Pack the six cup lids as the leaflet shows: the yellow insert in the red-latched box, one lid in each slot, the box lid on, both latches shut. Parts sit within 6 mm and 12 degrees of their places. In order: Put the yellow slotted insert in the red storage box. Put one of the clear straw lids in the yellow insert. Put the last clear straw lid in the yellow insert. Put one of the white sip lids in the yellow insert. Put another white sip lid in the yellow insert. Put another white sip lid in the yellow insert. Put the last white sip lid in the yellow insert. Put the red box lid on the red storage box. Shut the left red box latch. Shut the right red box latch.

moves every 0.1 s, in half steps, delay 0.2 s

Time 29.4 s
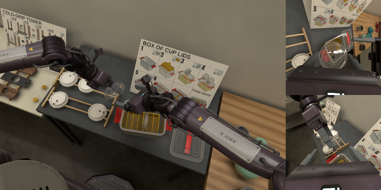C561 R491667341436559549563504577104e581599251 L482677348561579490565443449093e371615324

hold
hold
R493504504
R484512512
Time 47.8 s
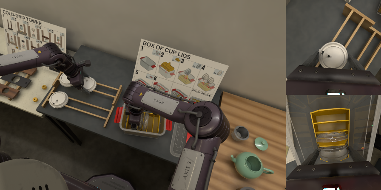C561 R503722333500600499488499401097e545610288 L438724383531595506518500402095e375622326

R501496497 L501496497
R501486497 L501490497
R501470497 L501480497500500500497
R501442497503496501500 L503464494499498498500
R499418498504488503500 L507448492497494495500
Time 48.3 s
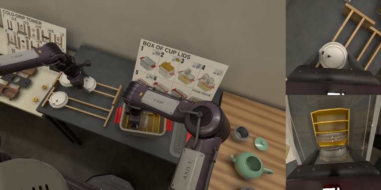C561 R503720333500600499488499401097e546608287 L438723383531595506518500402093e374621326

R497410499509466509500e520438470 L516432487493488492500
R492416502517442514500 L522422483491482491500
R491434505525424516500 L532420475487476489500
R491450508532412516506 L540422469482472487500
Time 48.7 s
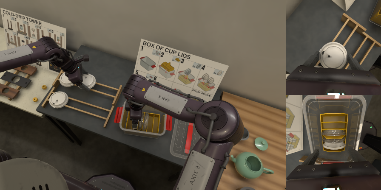C561 R502703334495600505507505400097e552595280 L440710381535594504525496403092e370617323

R489458509537408514500e542476456 L547426465481472486500e495484496
R486460508543408511500e537480459 L551432460481472486500
R483460507547410506500e539492460 L555438455478472485500
R483456507552412503500e547510460 L560444451478472485500
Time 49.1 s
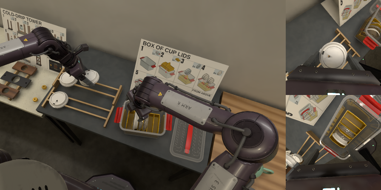C561 R499692336476595520565531430099e562589270 L450694374543590501543480412092e367614321

R484454509559416499500e544512459 L565454448479474487500
R486454508562420495500e545520461 L569460443479474487500
R486452508566422491500e540524464 L570468440478476489500
R484450509570426490500e538530465 L568474441478478489500
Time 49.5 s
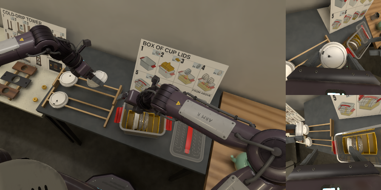C561 R495682338457583535589546501103e571591260 L463683364553585496557461428092e367614320

R484450509571434488500e534526467 L564482446481480490500
R487452505567442485500e527526474 L554486454484484493500
R489462504553456489500e523526480 L538492465490490494500
R492476502536472494500e515520489 L522494478493494495500
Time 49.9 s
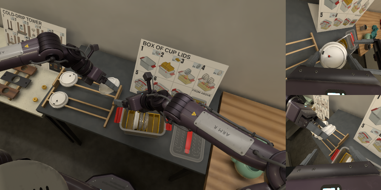C561 R492671340441566547573520565103e579596253 L478678352560580493564447445092e369616322

R497488502519488496500e505510497 L510496490
R499496498
R499498498500500500500
hold
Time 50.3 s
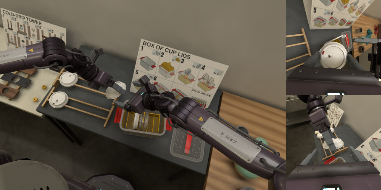C561 R491667341435557550561500579103e581599251 L482677348562578492565443450092e370616323

R499500498
R492506502
R483512510
R471520518
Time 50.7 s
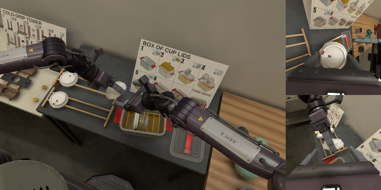C561 R490667341435557550561500579103e580599252 L482677348562578492565443450092e370616323

R462526526
R462526526
R468524520
R479516512 L500498496
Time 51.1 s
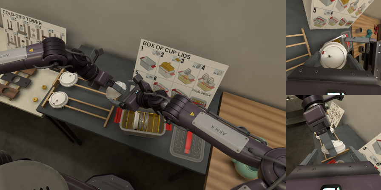C561 R484672347435558550561500579103e575601262 L482677348562578492565443450092e370616323

R490508506500500500497
hold
hold
hold
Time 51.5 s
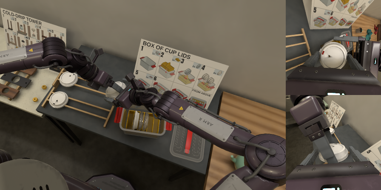C561 R479676350435558550561500579103e573603265 L482677348562578492565443450092e370616323

hold
R501498497500500500497
hold
R501498497501500502497
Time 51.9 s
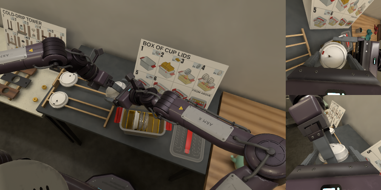C561 R479676349435558549561500579097e573603265 L482677348562578492565443450092e370616323

hold
R501498497500500500497
hold
hold
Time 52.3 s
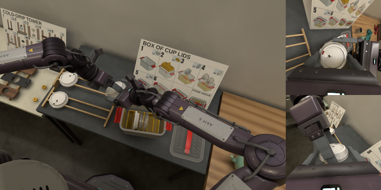C561 R479675349435557550561501579095e573603265 L482677348562578492565443450092e370616323

L501498497500500500515
hold
hold
hold
R501500497500500500497
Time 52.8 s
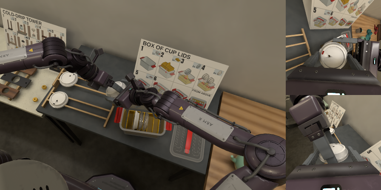C561 R479675349435558549561501579094e573603265 L482677348562578492565443450099e370616323

hold
L499498498
R503496496 L492486502
R506494494 L482472508
R514490488494506501500 L460464518505506502500
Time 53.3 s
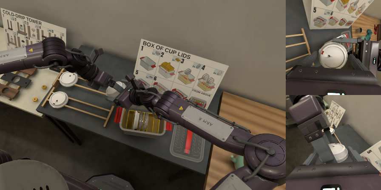C561 R480675349435558549561501579093e573603265 L481676349562578492565442450108e369616323

R519490480483514503500 L434464525512512505500
R521496479463530504497e497478495 L407482527518522508500
R521506479447546507500e487476505 L390504525525530511497
R515514482438558507500e478480517 L383524524527534512500
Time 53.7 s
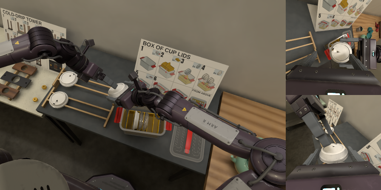C561 R484674346441566547573518566092e574600263 L464670355558581493560451436108e363614317

R514518483433568508500e468484529 L381538521526536513500
R516518484434576505500 L382548518525538516500
R518518483441580501500 L387558515525538516500
R519518480446582498500 L394566511524538514500
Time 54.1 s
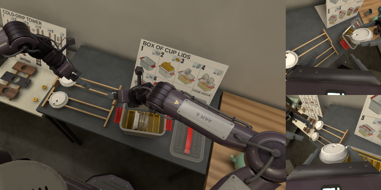C561 R487678343458582538591540514091e568596267 L441677359549587494545469416105e355616309

R519518480450586496500e446492544 L398572506521538513500
R516518480455590493500e440494545 L402580505519536514500
R517516481461590487500e436498545 L407584502519536514500
R519516480468592484500e433504544 L415584499517534514500
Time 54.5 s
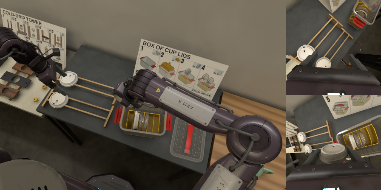C561 R491682339481595523576529442091e558594276 L418693362539592497521487403105e350620303

R516514480473592481500e426496539 L426580498514530513500
R516514480478590478500e411474529 L445562496510524510500
R515510482485584477500e405464519 L464540497507516505500
R513506486492562482500e427480513 L485518497
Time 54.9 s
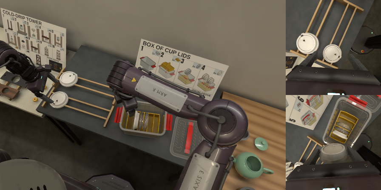C561 R494686336506600506522505402091e542592283 L402711362530595498499498400105e348622300

R510504490495540487500e453496510
R508502493498520492500e472500507 L503496498501500502500
hold
hold
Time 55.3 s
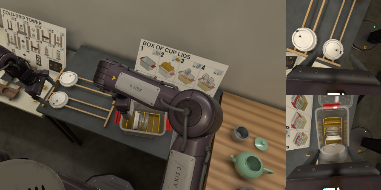C561 R496687334518598498488500401091e532589285 L399714362530595499496500400105e347623299

hold
R500518496 L501500497
R503538496 L503506496500498500500
R503558496499500498500 L505512497
